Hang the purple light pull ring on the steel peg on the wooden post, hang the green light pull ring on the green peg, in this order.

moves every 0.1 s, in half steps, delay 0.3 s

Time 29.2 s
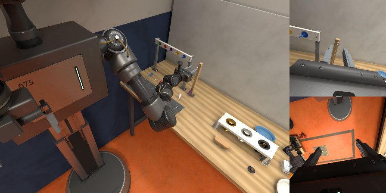C546 R438584292500600500572500569110e396512243 L584647464576504564564500424033e523642356

hold
hold
hold
hold
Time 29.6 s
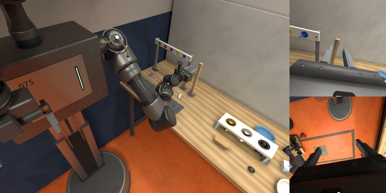C546 R438584292500600500572500569110e396512243 L584647464576504564564500424033e523642356

hold
L494506501504500507500
L491516504509502518500
L484532510515504535500e498508509
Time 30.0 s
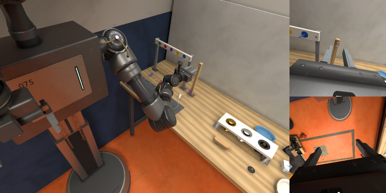C546 R438584292500600500572500569110e396512243 L584647464576504564564500424033e523642356

L477544516523508552500e499510513
L471558524529512567500
L467566527533518576500
L466570529534524580500
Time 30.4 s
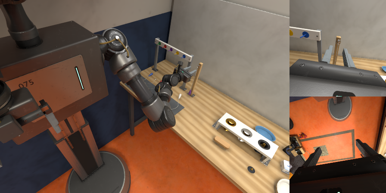C546 R438584292500600500572500569110e396512243 L582651465576511564562515423033e523644357

L465570531532528579500
L465570533532532579500
L468568537531536577500
L470570536529542575500
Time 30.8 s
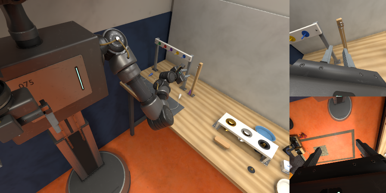C546 R438584292500600500572500569110e396512243 L576664470572535559534557425033e521648364

L468568539525546574500
L469570543522552573500e412578625
L470568545519554569500e395574648
L468570547517560568500
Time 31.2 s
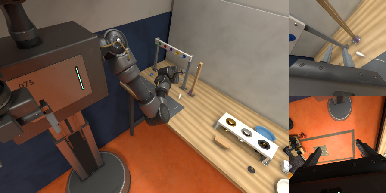C546 R438584292500600500572500569110e396512243 L570677477562559551482575436033e515657376

L469568549514562565500
L471568550509566562500
L474566552506568558500
L476566553501570555500
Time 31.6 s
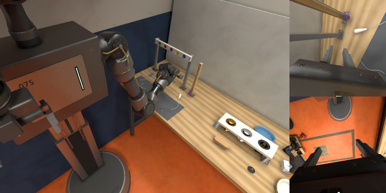C546 R438584292500600500572500569110e396512243 L564690485547579540430561462033e498668403

L477564555497572552500
L478558553493568545500
L481550548490562535500
L486538534492546525500
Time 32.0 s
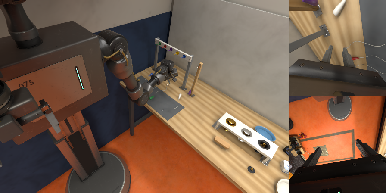C546 R438584292500600500572500569110e396512243 L559704495528593525404528503033e497664423

L491522523496530516500
L496510509498514507500
hold
hold
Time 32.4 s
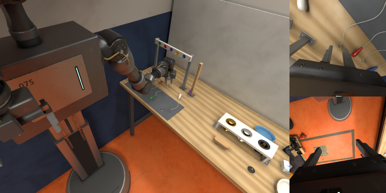C546 R438584292500600500572500569110e396512243 L556712503515598513407509535033e500659435

hold
hold
L499508502499498502496
L497516503495496505500
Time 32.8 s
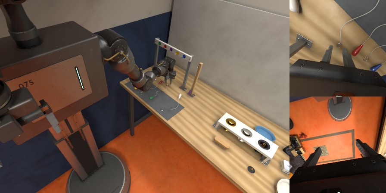C546 R438584292500600500572500569110e396512243 L556713504512599511409507541033e501657437

L497524503490494511500
L499526502487496514500
L500524500487498516500
L500516500489498513500
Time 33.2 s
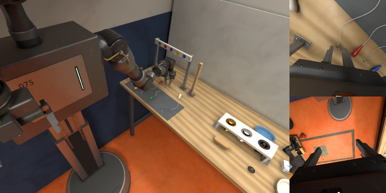C546 R438584292500600500572500569110e396512243 L555716505509599508408505539029e502656440

hold
L498500500497500503500
hold
hold
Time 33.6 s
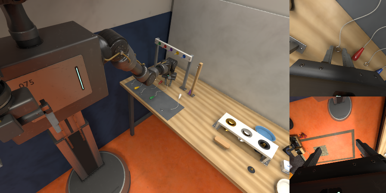C546 R438584292500600500572500569110e396512243 L555720505501600501407500537029e506650445

hold
hold
hold
L500502500
L500504500
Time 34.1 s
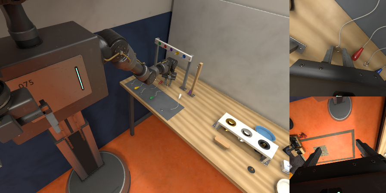C546 R438584292500600500572500569110e396512243 L555720505500600500407500538029e506650446

L500504500
L500504500
L500506500
L500506500
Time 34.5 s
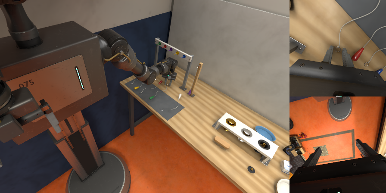C546 R438584292500600500572500569110e396512243 L555720505500600500407500538029e507650446

L500500500
hold
hold
hold
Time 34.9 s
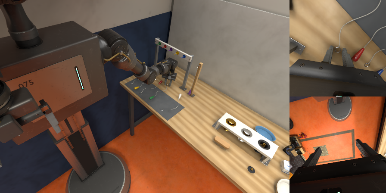C546 R438584292500600500572500569110e396512243 L555721505500600500407500538029e507650446

hold
hold
L500500500500500500495
hold
hold
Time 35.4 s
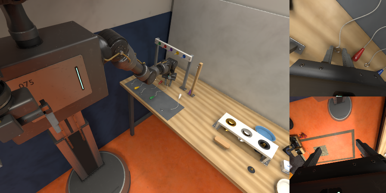C546 R438584292500600500572500569110e396512243 L555721505500600500407500538029e507650446

hold
hold
hold
L500500500500500500496
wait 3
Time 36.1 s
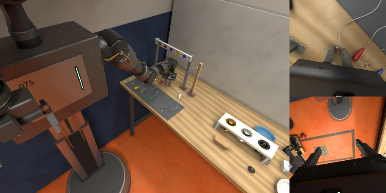C546 R438584292500600500572500569110e396512243 L555721505500600500407500538024e507650446

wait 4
L500500500500500500497
hold
hold
hold
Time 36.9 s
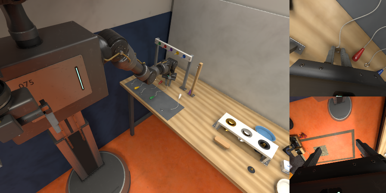C546 R438584292500600500572500569110e396512243 L555721505500600500407500538019e507650446

L500496500
L500492500
L498492499502500500500
L497492497503500497500
L489492488508502492500
L480490478515504484500
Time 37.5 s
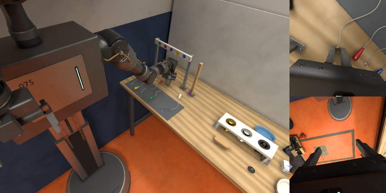C546 R438584292500600500572500569110e396512243 L555720505500600500407500538019e506650446

L469482465524508473500
L460466454533512465500
L454444448541514459500
L452428446545514458500
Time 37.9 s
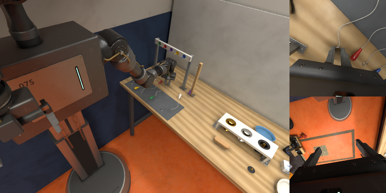C546 R438584292500600500572500569110e396512243 L553718502507600507408504539019e498659435

L454416446548514459500
L452410446550514461500
L452408448552510462500e508494348
L450408447553508464500e444500382
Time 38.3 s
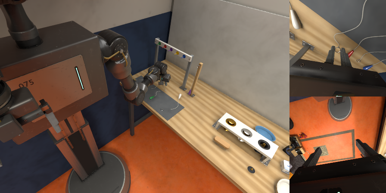C546 R438584292500600500572500569110e396512243 L545707493534589530415515550019e487670406

L454408449553508466500e389504410
L460406456555510466500e412494411
L471410468557508465500e478480411
L483420480555506466500e530474422
